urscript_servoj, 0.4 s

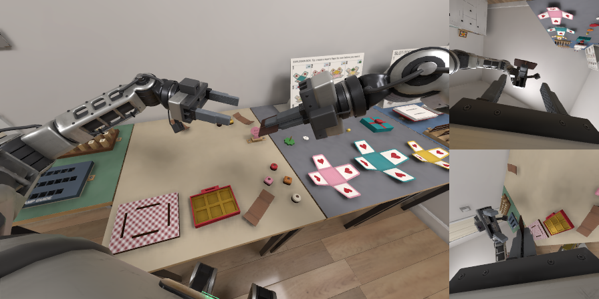R joints 98 45 -92 110 -54 43 -129, 411 4 1068, 0 82 -58, 2 -58 -82, 2. L joints 45 59 -42 109 -35 54 -70, 411 104 1088, 1 -100 -9, 100 1 2, 70. Torso joints 398. Base. Head 17 46. Camera 117 24 1272, 66 21 -72, 30 -95 0
servoj([1.7018, 0.7865, -1.6038, 1.9285, -0.9442, 0.7524, -2.2433]) # right
rq_move(250) # right
servoj([0.7840, 1.0360, -0.7292, 1.9078, -0.6077, 0.9379, -1.2268]) # left
rq_move(92) # left
set_torso([0.398])
set_base([0.000, 0.000, 0.0000])
set_head([0.3031, 0.8033])

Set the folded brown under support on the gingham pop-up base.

servoj([1.7028, 0.7822, -1.6042, 1.9269, -0.9461, 0.7508, -2.2399]) # right
rq_move(255) # right
servoj([0.7811, 1.0391, -0.7270, 1.9100, -0.6056, 0.9375, -1.2284]) # left
set_base([0.001, 0.000, 0.1816])
